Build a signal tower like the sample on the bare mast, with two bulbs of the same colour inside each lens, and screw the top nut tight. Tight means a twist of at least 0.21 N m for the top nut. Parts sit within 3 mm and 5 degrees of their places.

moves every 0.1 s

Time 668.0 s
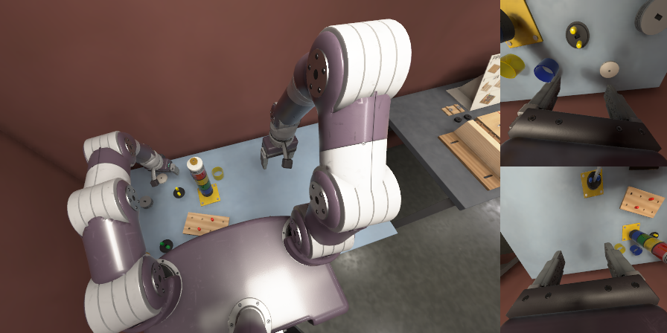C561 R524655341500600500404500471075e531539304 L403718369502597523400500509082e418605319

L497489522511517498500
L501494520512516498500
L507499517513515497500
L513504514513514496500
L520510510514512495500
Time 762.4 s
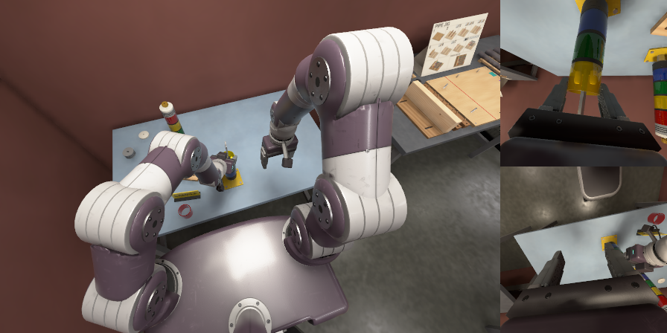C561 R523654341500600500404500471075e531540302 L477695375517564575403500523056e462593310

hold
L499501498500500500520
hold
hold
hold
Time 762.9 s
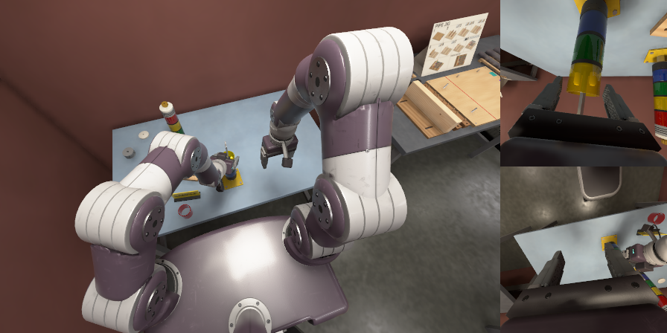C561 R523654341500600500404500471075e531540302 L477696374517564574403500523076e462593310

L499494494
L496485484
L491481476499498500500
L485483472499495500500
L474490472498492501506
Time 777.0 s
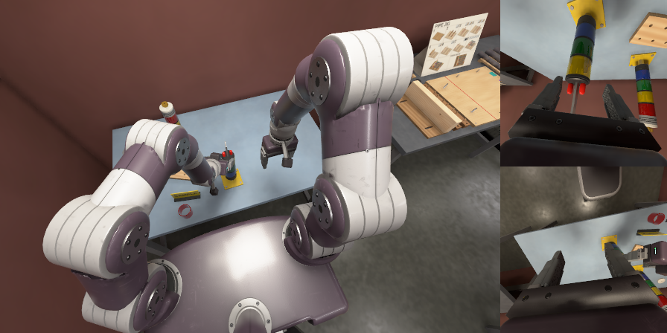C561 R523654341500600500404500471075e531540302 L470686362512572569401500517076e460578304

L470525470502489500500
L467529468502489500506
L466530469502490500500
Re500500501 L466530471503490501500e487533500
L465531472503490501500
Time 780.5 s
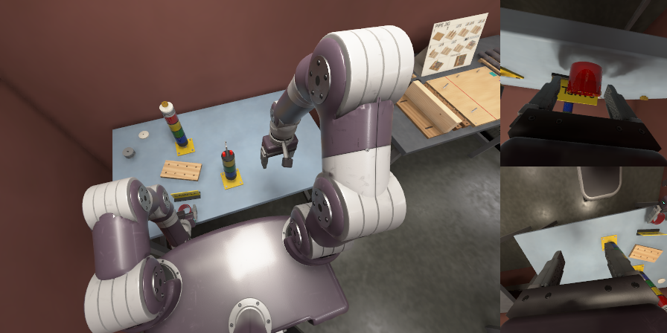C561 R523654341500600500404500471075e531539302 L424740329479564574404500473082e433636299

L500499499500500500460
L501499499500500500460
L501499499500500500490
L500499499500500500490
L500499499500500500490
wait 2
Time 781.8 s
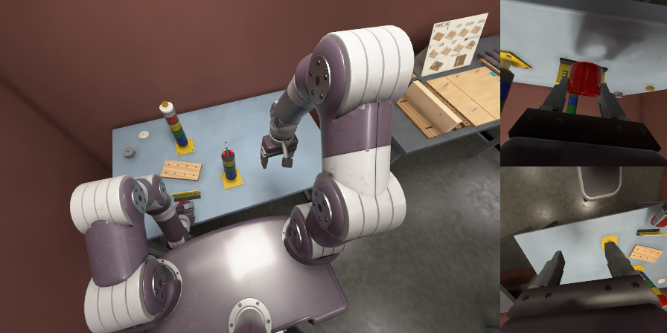C561 R524654341500600500404500471075e531539302 L427727332482565574403500477057e434625302

L517449517501505500500
L519449518501506500500
L520450519501506500500
L520450520501506500500
L521450520501506500500
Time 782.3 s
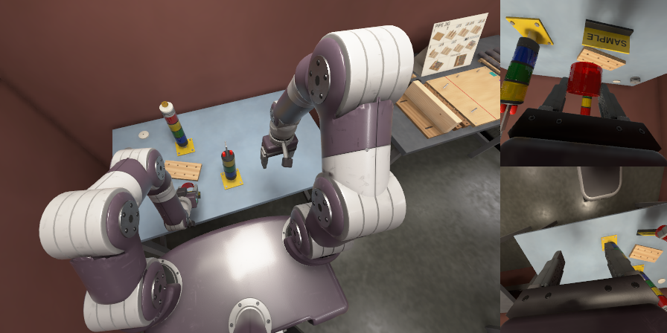C561 R523654341500600500404500471075e531539302 L437701341490565576401500487057e442598304

L522451520500506500500
L522452521500506500500
L523452521501506500500
L524453522501506500500
L525453522500506500500
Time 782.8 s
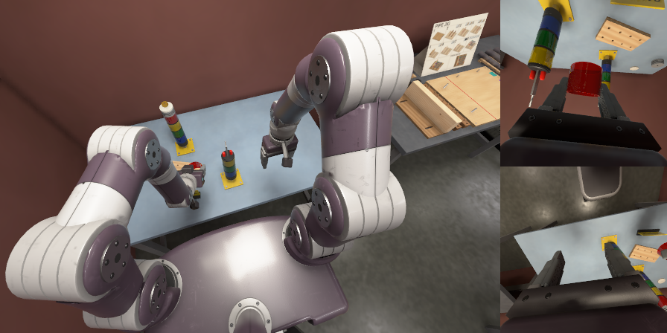C561 R523654341500600500404500471075e531539302 L449677352497565576400499497057e449574298

L527454523500507499500
L528456523500508499500
L530457524500508500500
L531459525500508500500
L534463527501509500500
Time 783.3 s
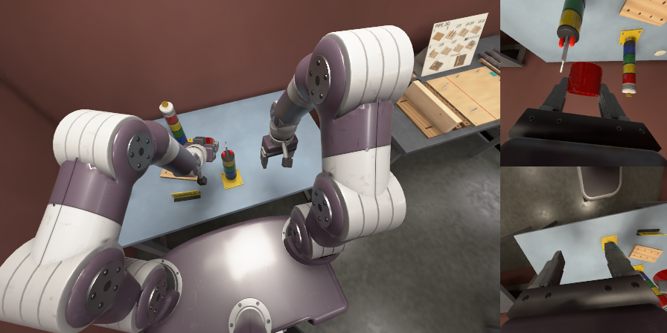C561 R523654341500600500404500471075e531539302 L464655365508565576401499510057e454557290

L535469527501510499500
L532483524500509499500
L526499519500508500500
L517516510
L507529503501502499500
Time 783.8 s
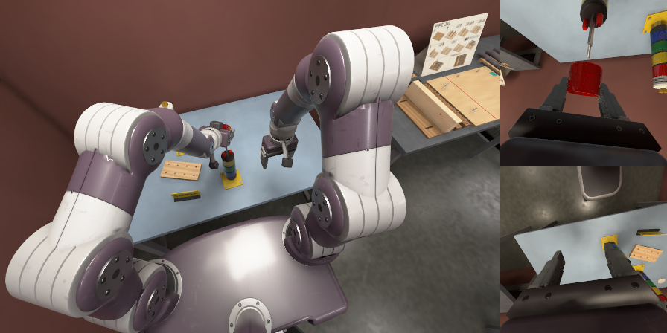C561 R523654341500600500404500471075e531539302 L477654375517565574403499523057e458558293

L501540499
L499543498
L499535498
L499523497
L499510498
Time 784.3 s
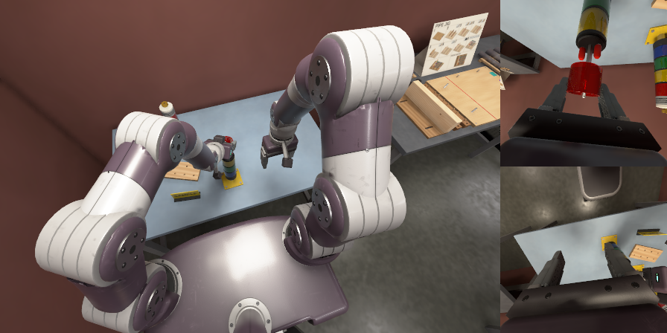C561 R523654341500600500404500471075e531539302 L477671375518565574403500523057e460571302

L499503498
L499500498
hold
hold
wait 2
L499509497
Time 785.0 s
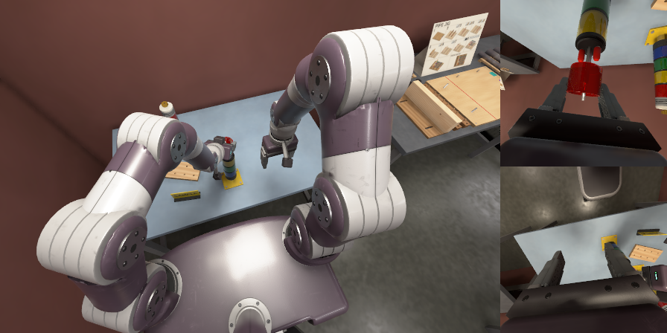C561 R523654341500600500404500471075e531539302 L477671375518564574403500523057e460572303

L498519496
L498522497
L499520498
L500515498
L500510498
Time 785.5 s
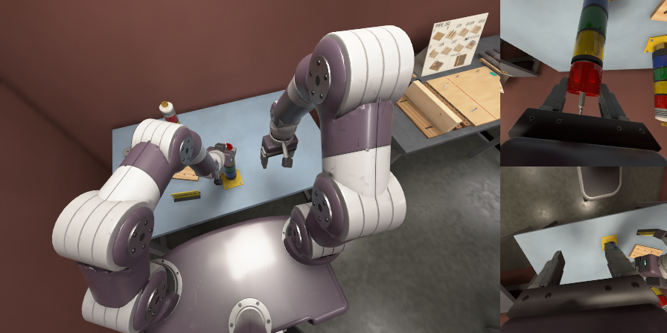C561 R523654341500600500404500471075e531539302 L477682374518564574403500523057e461580306

hold
L499501498
hold
hold
L499501499500500500519
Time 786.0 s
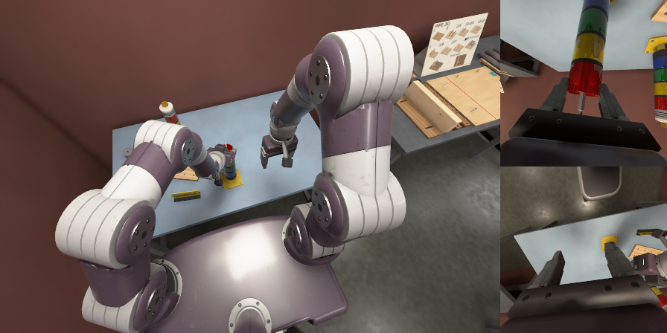C561 R523654341500600500404500471075e531539302 L477683375518564575403500523057e461581307

hold
L500499499500500500500
hold
L499494493
L496487484
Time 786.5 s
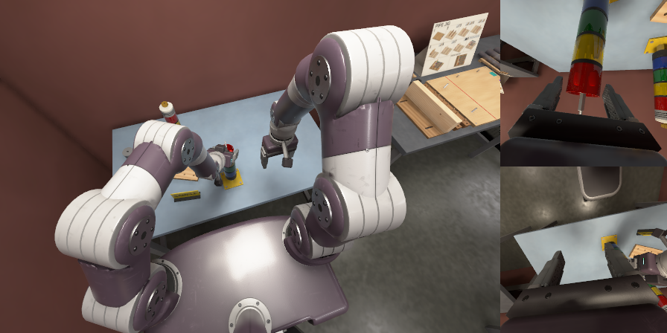C561 R523654341500600500404500471075e531539302 L477682374518564574403500523076e461581306

L492482477499499500500
L487482473497496501500
L478490472494492501506
L467500472492490502500
L457511478490488502500
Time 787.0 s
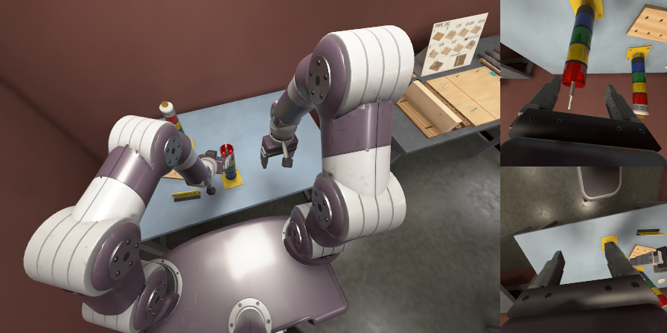C561 R523654341500600500404500471075e531539302 L467677361510570571401500514082e458570300

L451521487490486501500
L450528496491485500500
L451531502492484500500
L453531506493484500500
L453531507494485500500
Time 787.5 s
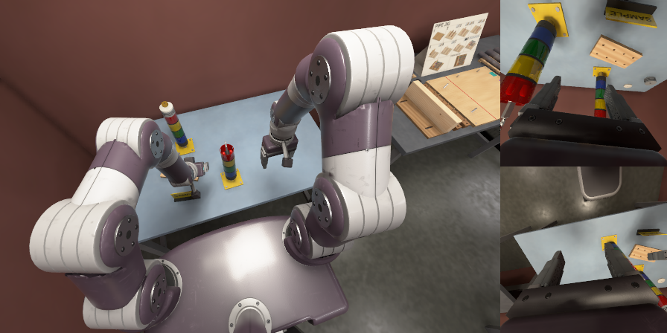C561 R523654341500600500404500471075e531539302 L442691359493580559401500488082e447578306

L453531507495485500500
L454531507495486499500
L454530507496486499500
L453530506496487499500
L454528504496488499500
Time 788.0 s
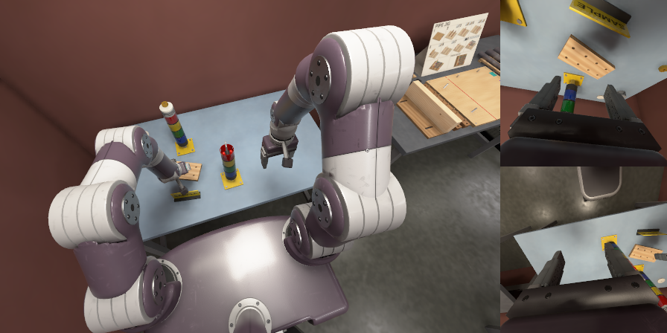C561 R523654341500600500404500471075e531539302 L418708364481586548407500463082e434593313

L458525502497489499500
L466519501498491500500
L476513500499494500500
L487506500499497500500
L495502499500498500500
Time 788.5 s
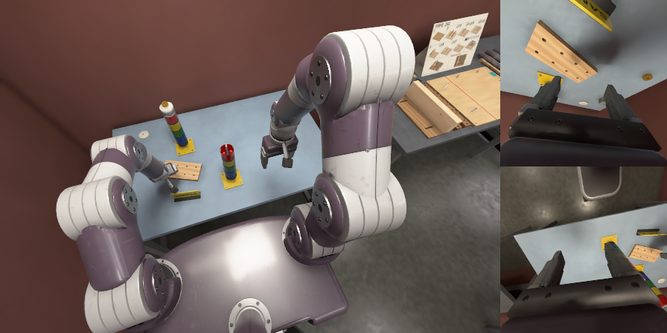C561 R524654341500600500404500471075e532539302 L403717365477588542413500451082e425603315

hold
hold
hold
B502501500
B510505500
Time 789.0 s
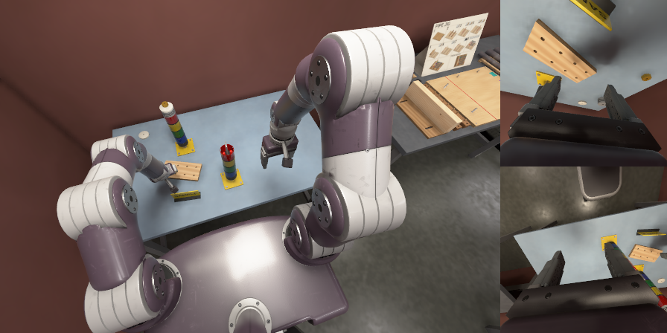C561 R523654341500600500404500471075e531539302 L402717365476588542413500451082e425603315

B521510500
L498501502 B532514500
B541518500
B549522500
B554525500
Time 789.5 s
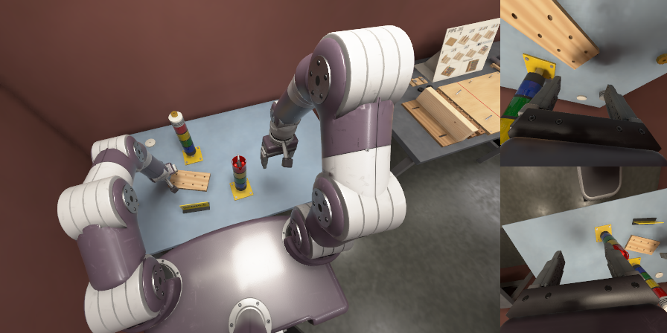C561 R523654341500600500404500471075e533539300 L402717365476588542413500451082e427603313

B559527500
B560528500
B560528500
B557527500
B553524500
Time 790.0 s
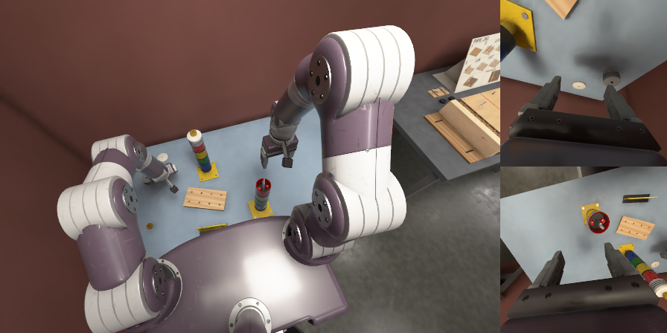C561 R524654340500600500404500471075e534539299 L403718364476588542413500451082e428603312

B546521500
B538517500
B527513500
B516508500
L502497497
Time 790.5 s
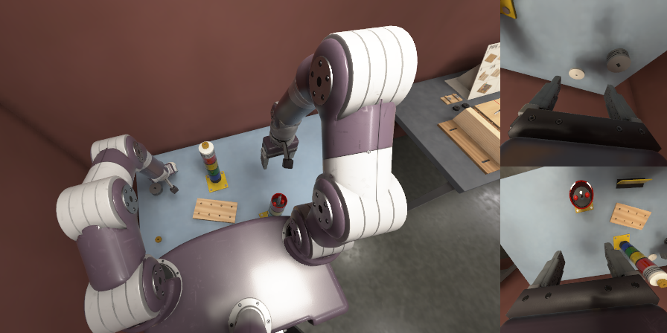C561 R524654339500600500404500471075e533539299 L403718364476588542413500451082e427602313

hold
hold
hold
hold
hold
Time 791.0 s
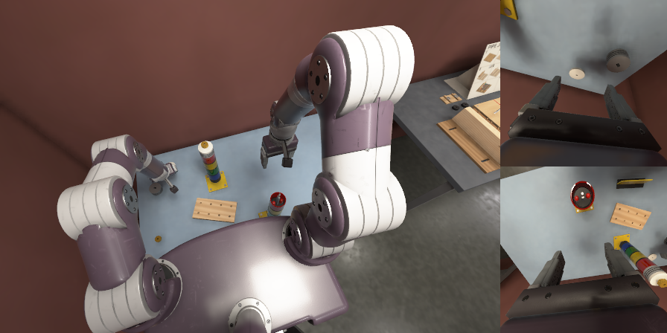C561 R523654341500600500404500471075e531539302 L402717365476588542413500451082e425603315

hold
hold
hold
hold
L491506496
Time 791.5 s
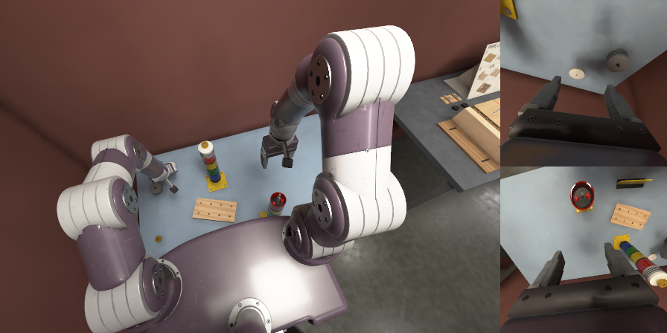C561 R523654341500600500404500471075e531539302 L402717365476588542413500451082e425603315

L480514493
L471521490
L466523488501499500500
L467523487
L471520489500499500500
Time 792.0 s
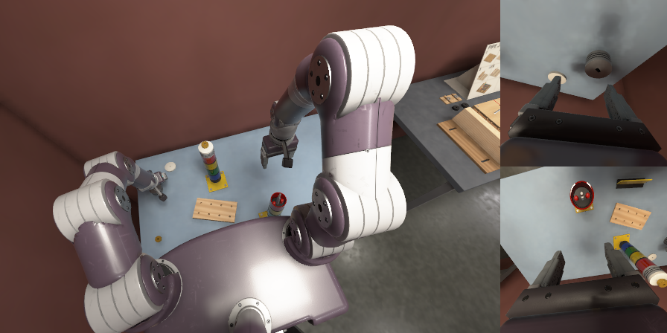C561 R524654341500600500404500471075e532539302 L387729359476588542413500450082e415614311

L479514492
L487508495500499501500
L494503497
hold
L500499499
hold
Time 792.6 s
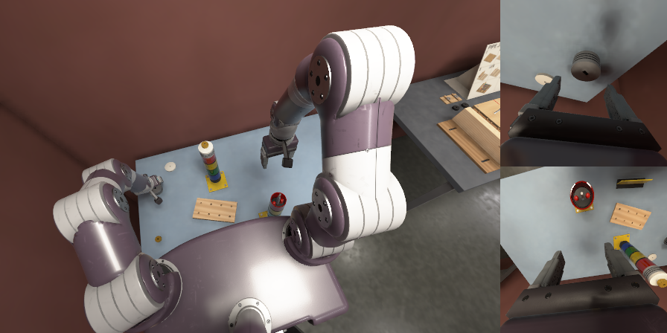C561 R524654341500600500404500471075e532539302 L381733358475588541414500449082e411620309

hold
hold
L501508499
L500517500
L500520500
L500517499
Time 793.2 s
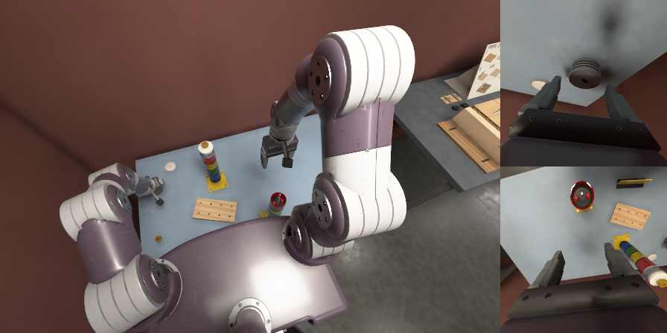C561 R524654341500600500404500471075e532539302 L381739358475588541414500449082e412626308

L500513499
L500508499
L501504499
hold
hold
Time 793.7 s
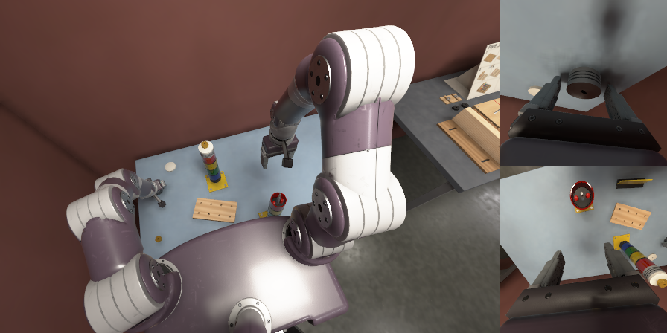C561 R524654341500600500404500471075e532539302 L381743358475588541414500449082e412631308

L500498500500500500460
L500499499500500500460
L500499499500500500460
L500499499500500500490
L501499499500500500490
L501499499500500500490
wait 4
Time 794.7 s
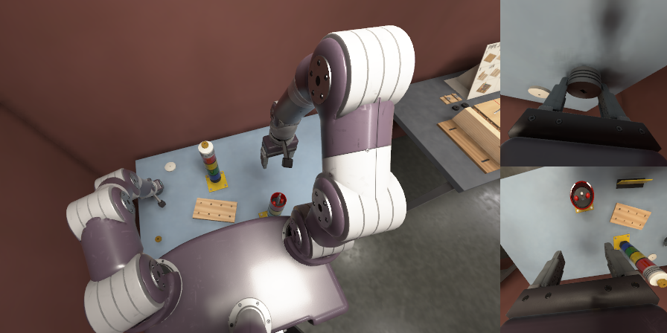C561 R524654341500600500404500471075e532539302 L381743358475588541414500449057e412631308

L503488502500502500500
L506477507500504500500
L514467516500506500500
L523462524500508500500
L528460529500508499500
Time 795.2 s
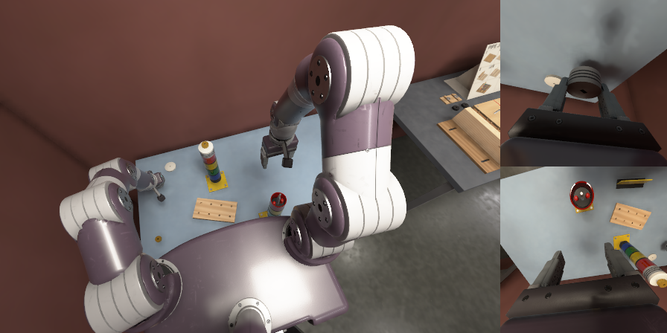C561 R524654341500600500404500471075e532539302 L387731364478588543410499456057e415619311

L531460530500508499500
L533460530500508500500
L534460529500508500500
L534459528500507500500
L535459526500507500500e522475503
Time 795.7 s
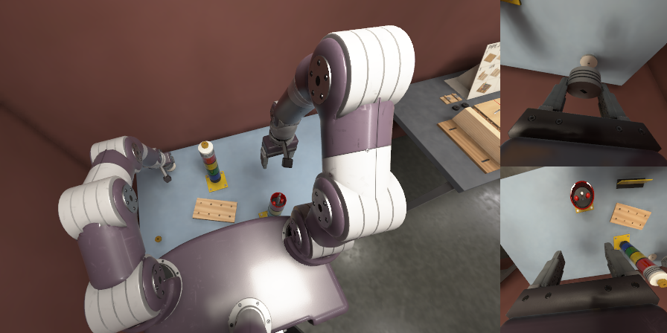C561 R524654341500600500404500471075e531539302 L403711379485588545405500469057e425603316

L537459524500507500500e523476500
L538459522500508500500e522477500
Re500500501 L539458521500508499500e520474502
L539458519500508499500
L539458516500509500500
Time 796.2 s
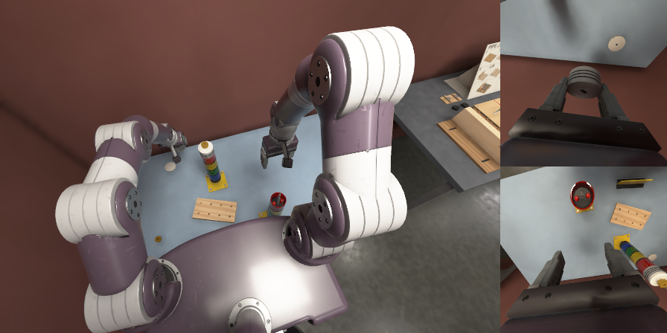C561 R524654341500600500404500471075e531539302 L421690391491588547402500482057e435590316

L540457514500509500500
L541457510500509499500
L542458507500510499500
L543459503500511500500
L544460499500511500500
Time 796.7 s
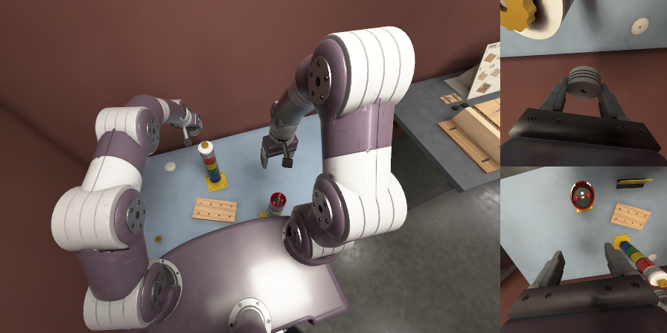C561 R523654341500600500404500471075e531539302 L443668396499588548400499499057e445576312

L546462495500512499500
L547465490500513499500
L549470485500514500500
L551475482500515500500
L553482479499516499500
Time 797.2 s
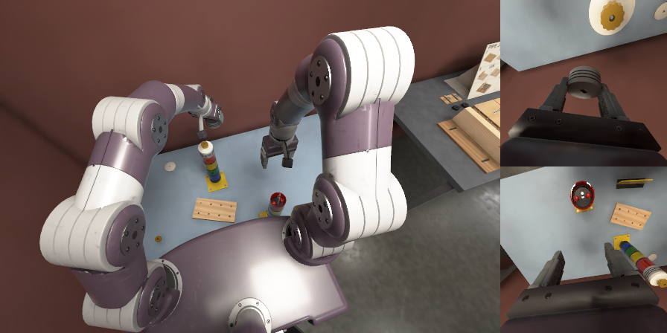C561 R523654341500600500404500471075e531539302 L468652390510588547403499523057e455565305

L553489477499516499500
L550498477500515499500
L544504479500514499500
L532505485500511499500
L519503491500507500500
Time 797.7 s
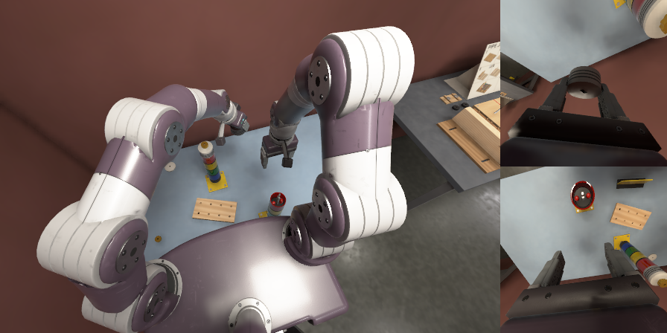C561 R523654341500600500404500471075e531539302 L491651381522588543411500546057e462563300

L509501495
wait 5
L499499498
hold
hold
hold
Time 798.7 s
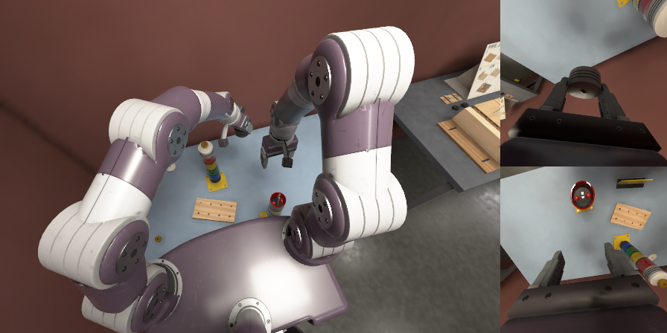C561 R523654341500600500404500471075e531539302 L493652379523588542412500548057e463563300

B497499500
L499499499 B489497500
B477495500
B465492500
B454489500
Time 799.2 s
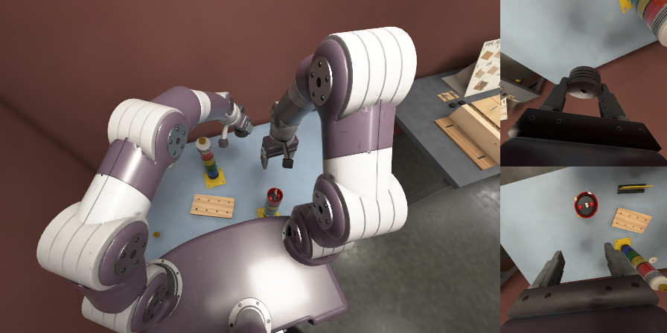C561 R524654339500600499404500471075e533539299 L494652378523588542412500548057e465562297

B446486499
B440485499
B437485500
B436485500
L498499500 B438485499
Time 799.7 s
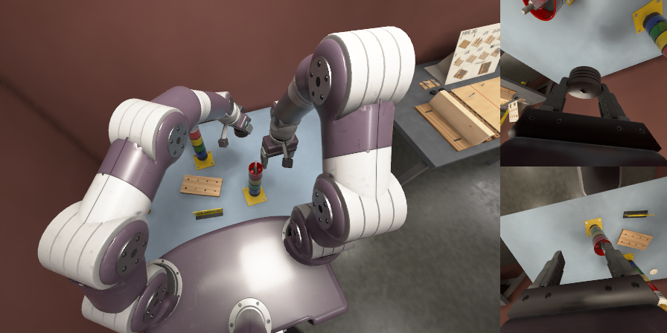C561 R523654341500600500404500471075e531539302 L493652379523588542412500548057e463563300

B443486499
B449487500
B458489500
B469492500
B481496500
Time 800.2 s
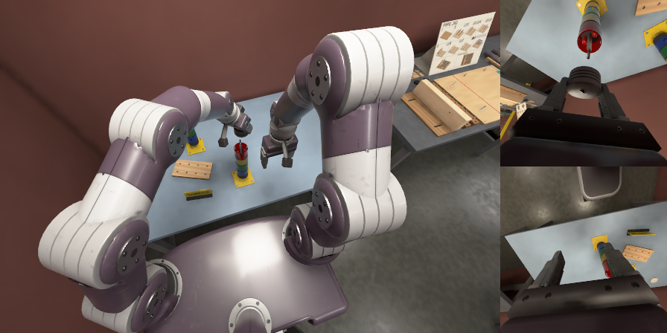C561 R523654342500600500404500471075e530539304 L493651380522588542412499548057e462563302

hold
hold
hold
hold
hold
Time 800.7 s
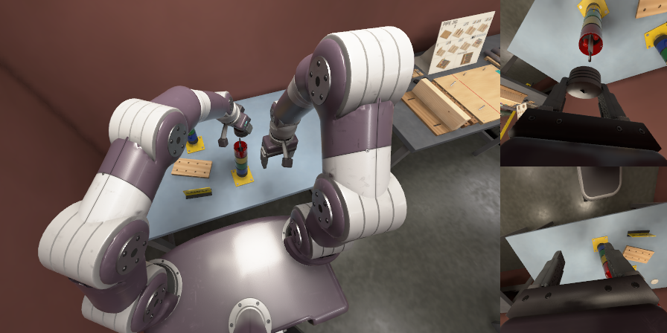C561 R524654341500600500404500471075e532539301 L494652379523588542412500548057e464563299

hold
hold
hold
hold
L495500499500499500500
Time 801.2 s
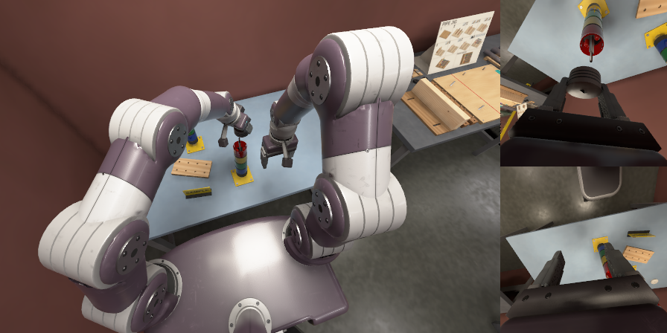C561 R523654341500600500404500471075e531539302 L493652380523588542412500548057e463563300

L492501498500498500500
L493500497
hold
hold
hold
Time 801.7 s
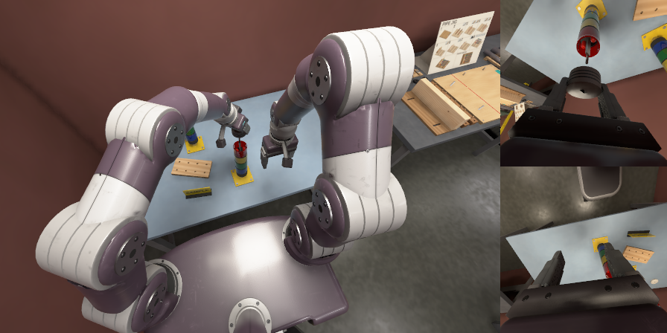C561 R523654341500600500404500471075e531539302 L491652379522588542412500547057e463563300

hold
L499507498
L498515497
L498516497
L498513497
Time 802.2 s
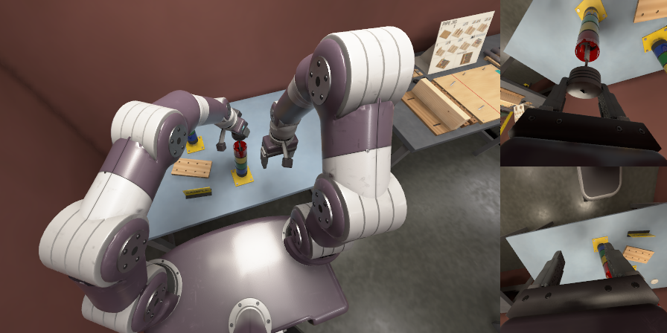C561 R523654341500600500404500471075e531539302 L491658379522588542412500547057e463565301

L499510498
L500508498
hold
hold
L499499499
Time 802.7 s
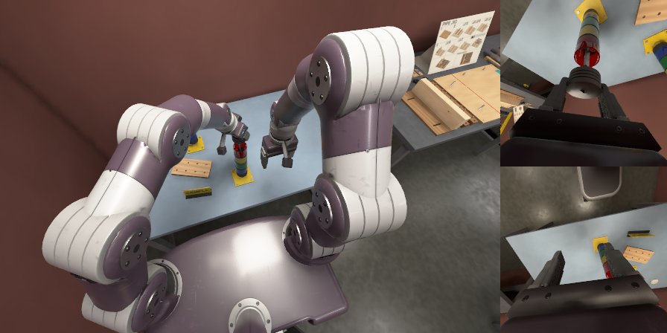C561 R523654341500600500404500471075e531539302 L491661379522588542412500547057e463567302

L499499499
L499500499
L499508499
L499517499
L500518498
L500514498
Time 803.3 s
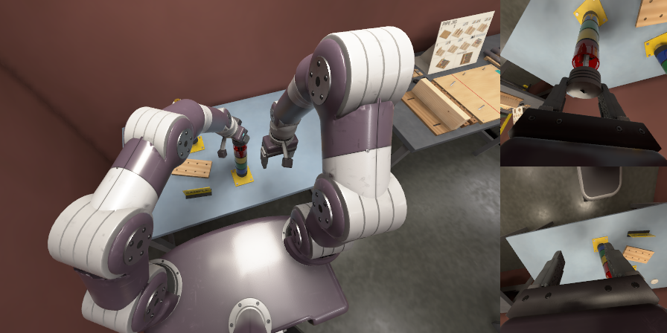C561 R523654341500600500404500471075e531539302 L491667379522588542412500547057e464571304

L499515498
L499516499
L500513499
L499509498
L499504499
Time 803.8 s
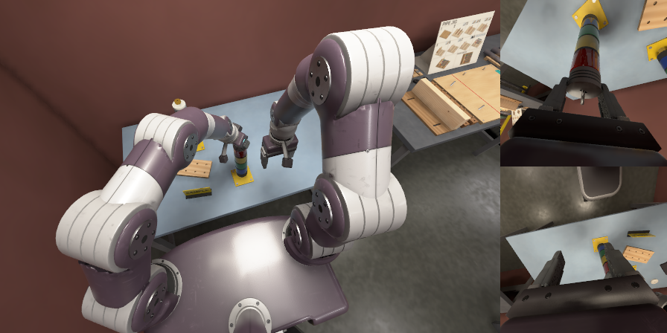C561 R523654341500600500404500471075e531539302 L491675379522588542412500547057e464576306

hold
hold
hold
L500500498500500500520
hold
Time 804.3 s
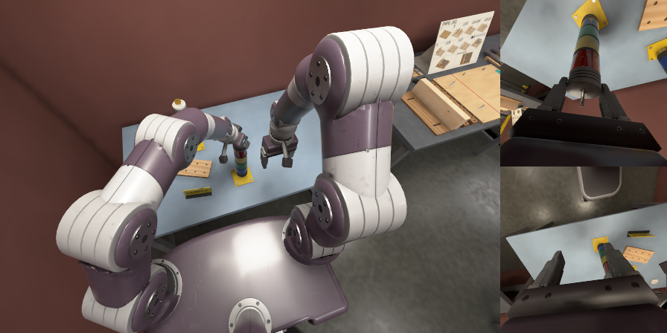C561 R523654341500600500404500471075e531539302 L491675379522588542412500547074e464577306

hold
hold
L499497498
L496487494
L493477489
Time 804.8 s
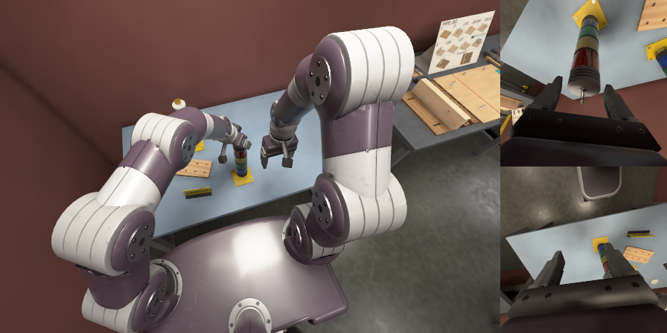C561 R523654341500600500404500471075e531539301 L490672377522588542412500547077e464575305

L488473485500497500500
L481475485501493500500
L468483486501490499500
L456493488500488500505
L449507492499487500500
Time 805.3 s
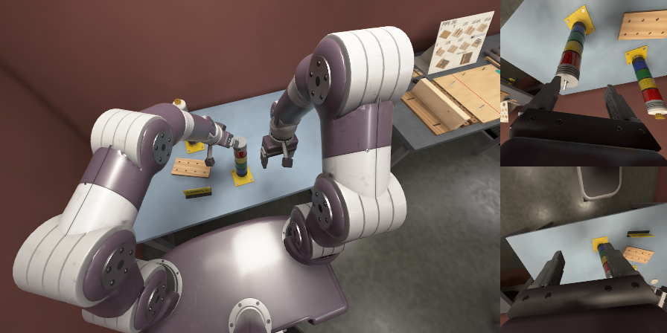C561 R523654341500600500404500471075e531539302 L475664371516587546406500533082e457564297

L448517497498486501500
L449525501497486501500
L452530503497487501500
L455534504498487501500
L457536504498487501500
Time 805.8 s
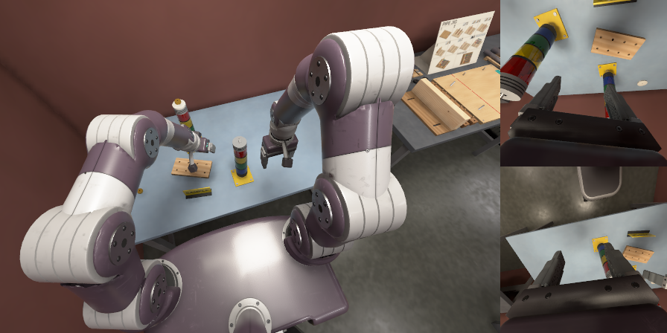C561 R523654341500600500404500471075e531539302 L450679372505590544400500510082e448572303

L459537504498488501500
L460538505499489501500
L461538505500489501500
L462539505500489500500
L462539505500490500500
